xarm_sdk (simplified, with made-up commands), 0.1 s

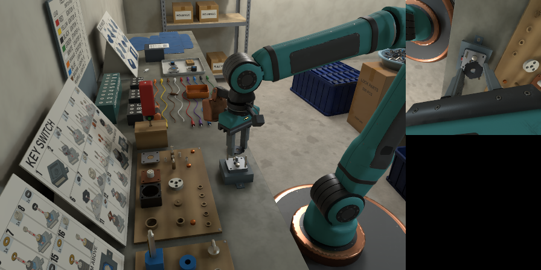R 415 -91 93, 0 0 -100, 97 26 0, 40. Camera 791 529 596, -34 -77 -54, -91 41 -1
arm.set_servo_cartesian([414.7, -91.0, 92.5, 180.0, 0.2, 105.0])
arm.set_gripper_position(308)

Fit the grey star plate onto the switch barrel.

arm.set_servo_cartesian([414.4, -92.9, 74.6, 180.0, 0.2, 105.0])
arm.set_gripper_position(3)
